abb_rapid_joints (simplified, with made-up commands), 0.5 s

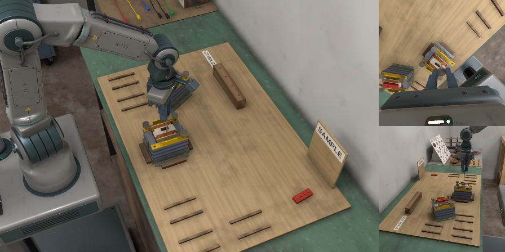R joints 76 6 74 125 -6 54 -134, 412 -27 205, 0 0 -100, -70 -72 0, 21. Torso joints 457. Base. Camera 143 -849 1138, 25 61 -76, 92 -39 -1
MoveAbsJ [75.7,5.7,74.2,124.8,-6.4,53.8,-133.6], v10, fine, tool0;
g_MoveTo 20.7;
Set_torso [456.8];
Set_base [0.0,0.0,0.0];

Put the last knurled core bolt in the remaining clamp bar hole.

MoveAbsJ [83.8,-1.1,75.1,128.9,1.1,51.4,-156.0], v80, fine, tool0;
g_MoveTo 10.8;
Set_base [0.1,0.0,0.0];
